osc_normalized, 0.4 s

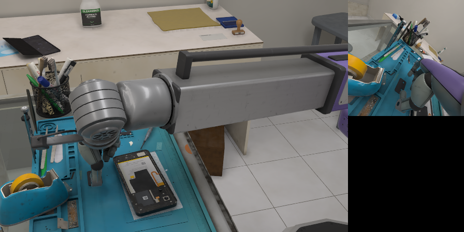R 824 100 23, 0 -2 -100, 0 -100 2, 22, tips 16 19 106, 17 77 105, 7 36 87, -9 32 78, -18 32 71. Camera 828 688 504, -22 -82 -54, -97 25 1

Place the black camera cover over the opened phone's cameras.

[-0.001, 0.003, -0.013, 0.000, 0.000, 0.000, 0.51, 0.000, 0.000, 0.000, 0.000, 0.000, 0.000, 0.000, 0.000, 0.000, 0.000, 0.000, 0.000, 0.000, 0.000, 0.000]
